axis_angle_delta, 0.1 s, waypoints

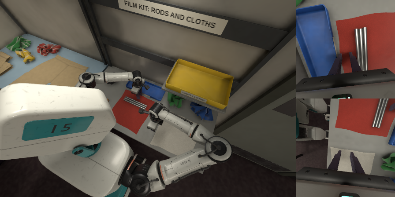R 339 -176 113, 0 -1 -100, 100 -1 0, 37. L 553 54 19, 0 0 -100, -100 2 0, 30. Base. Camera 77 -259 973, 44 22 -87, 43 -90 -1

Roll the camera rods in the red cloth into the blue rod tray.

right position: 0.0 0.0 -0.1; rotation: 0.31 0.86 -0.40 0.1
left position: 0.0 0.0 -0.5; rotation: 0.33 0.22 -0.92 0.4
base: 0.0 0.0 0.0
